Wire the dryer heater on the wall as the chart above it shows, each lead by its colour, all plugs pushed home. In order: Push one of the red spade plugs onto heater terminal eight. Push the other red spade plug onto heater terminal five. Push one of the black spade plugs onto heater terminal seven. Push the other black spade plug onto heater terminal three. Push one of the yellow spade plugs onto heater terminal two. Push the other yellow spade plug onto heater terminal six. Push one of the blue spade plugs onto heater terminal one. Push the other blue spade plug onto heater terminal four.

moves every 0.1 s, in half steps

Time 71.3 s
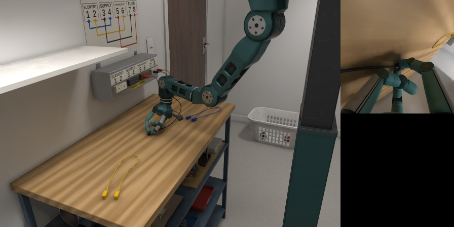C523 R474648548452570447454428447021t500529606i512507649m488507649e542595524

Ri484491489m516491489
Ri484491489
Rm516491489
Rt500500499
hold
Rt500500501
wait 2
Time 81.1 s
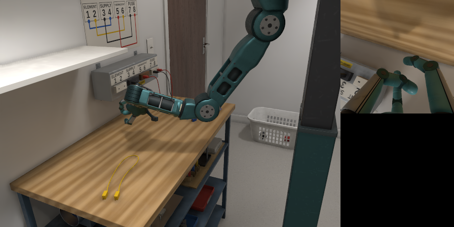C523 R448621533448566554424493436035t500529606i521512652m480512653e530596492

R469526397461472480500
R471524396463472482500
R471522396464472484500
R475518395464470486500
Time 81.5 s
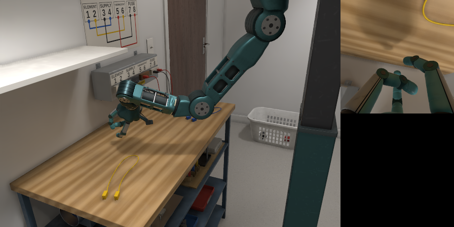C523 R442626510450584523437483424035t500530606i521512652m480512653e524592488

R477516394464468486500
R479514394464468486500
R481512393465468487500
R484510392465466487500
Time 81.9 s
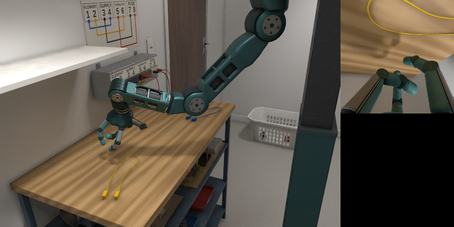C523 R438630485458590489454468417035t500529606i521512652m480512653e519587485

R488508391463464488500
R493508392464464490500
R496508395464464492500
R501508398462462492500
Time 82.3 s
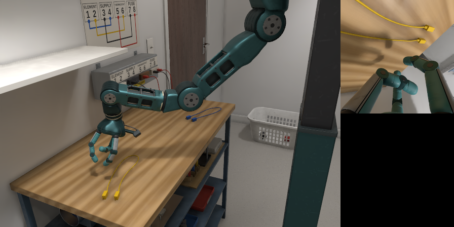C523 R437632460472585456473449418035t500530606i521512652m480512653e513581482

R507508404462462492500
R517512416465464496500
R524514432468468497500
R523516458475476499500
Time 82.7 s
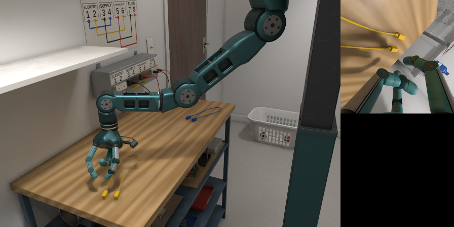C523 R441634442490572431491430429035t500529606i521512652m480512653e510577481

R518512482484486501500
R511508495492494500500
hold
hold
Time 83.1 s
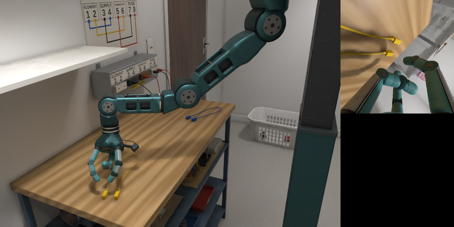C523 R443635441493568427494426433035t500529606i521512652m480512653e511578481

R500510500502502499500
R501522498502504501500
R501532498504504501500
R502538499504506501500
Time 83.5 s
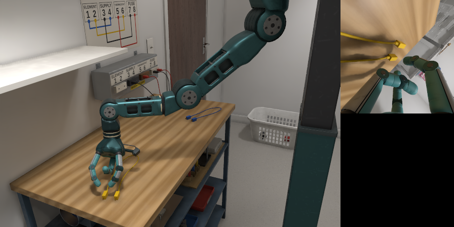C523 R443640440491569429493428431035t500530606i521512652m480512653e512579481

R500538500504504501500
R501536502502502501500
R498524501
R501516502
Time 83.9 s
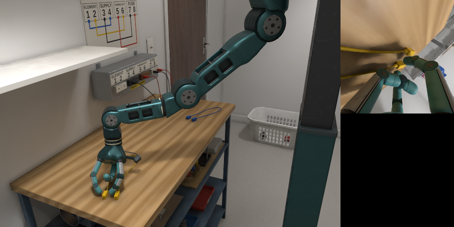C523 R443647441489570430492429430035t500529606i521512652m480512653e511578480

R500508500
hold
hold
Ri492495500m508495500
Ri483490492m517490492
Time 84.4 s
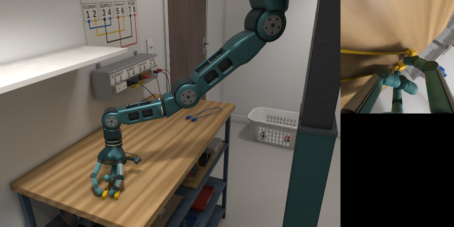C523 R443648441489570430492429430033t500530606i519511653m481511653e511578480

Ri483490491m517490491
Ri483490489m517490489
Ri484491489m516490489
Ri484491489
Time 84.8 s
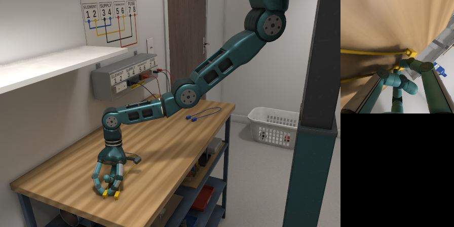C523 R443648441489570430492429430021t500529606i511507649m489507650e511578480

hold
Rt500500498
hold
hold
R498488501
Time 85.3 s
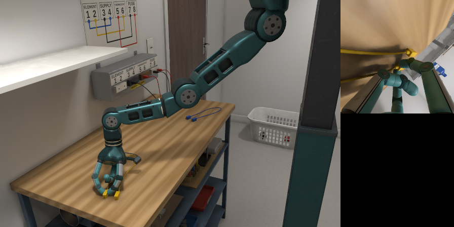C523 R443647441489570430492429430020t500529604i511506649m489507650e511578480

R497474505502502499500
R487466520513510500500
R476464538523520499500
R477468563530530502500
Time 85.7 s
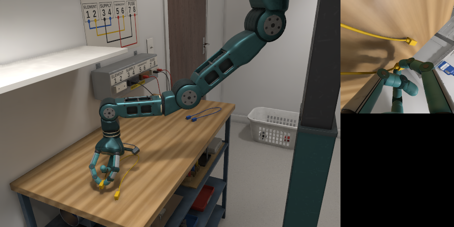C523 R439640447482578440484437424020t500529604i511506649m489507650e511578480

R482474587536534502500
R493480602538536503500
R498478611539538505500
R505480615538538508500
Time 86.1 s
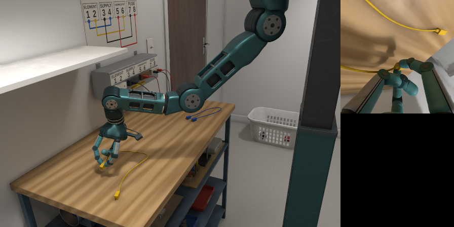C523 R437636470467590471464459416020t500529604i511506649m489507650e515582482

R508478612538534509500
R513480613538534509500
R515478612536534510500
R517476612537532512500
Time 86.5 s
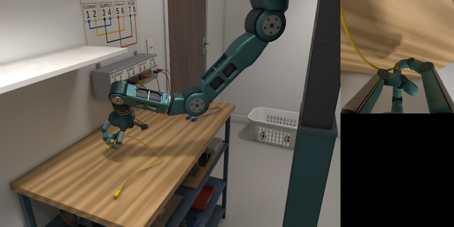C523 R440631495457590505445478419020t500529604i511506649m489507650e519587485

R521474611538530514500
R522472610538530514500
R524468608538530516500
R526466607539530518500
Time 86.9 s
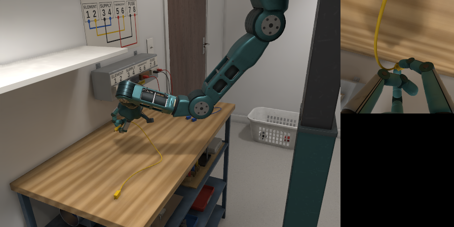C523 R445624520452579539430492429020t500529604i511506649m489507650e524592488

R527466605539530518500
R528464602539528520500
R530460602542528521500
R531458597544526522500
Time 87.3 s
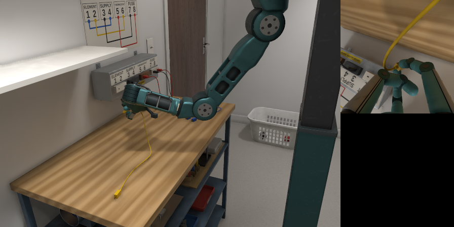C523 R451614544453555569417499445020t500529604i511506649m489507650e528595492

R529456591544524522500
R528456581544524522500
R526458572545522524500
R522460560545520524500
